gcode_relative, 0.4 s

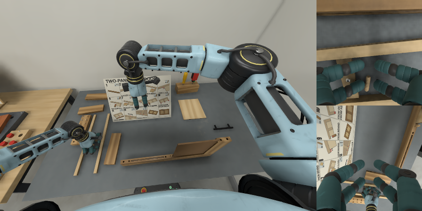R 451 42 293, 0 0 -100, -99 -17 0, 15, tips 19 -15 131, 19 16 131, -19 16 131, -19 -15 131. L 386 354 -2, -1 -5 -100, -99 12 0, 13, tips 19 15 109, 19 -15 109, -19 -15 109, -19 15 109. Base. Camera 129 -6 668, 62 -7 -78, -10 -99 0

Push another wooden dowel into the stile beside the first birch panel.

T2 G91 G1 X-0.3 Y0.0 Z-3.1 A0.0 B0.0 C0.0 S13.0
